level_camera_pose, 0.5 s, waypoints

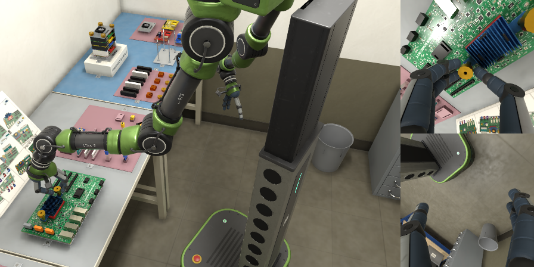R 191 1200 1394, 11 95 -30, -43 31 85, 126, tips 0 -75 146, 12 74 147, -12 74 147. L -484 1060 798, 13 99 8, -88 16 -45, 21, tips 0 20 145, 12 -19 147, -12 -18 147. Base. Camera 2000, 1 70 72, 100 -2 0
R548800598511595470457531585126t500500500i500500500m500500500 L379765449513599508412516455021t500500500i500500500m500500500 B500500500

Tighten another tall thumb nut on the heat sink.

R547800599511595470457531585126 L379765449498599516505516401031t500505501i500495500m500494500 B500500499
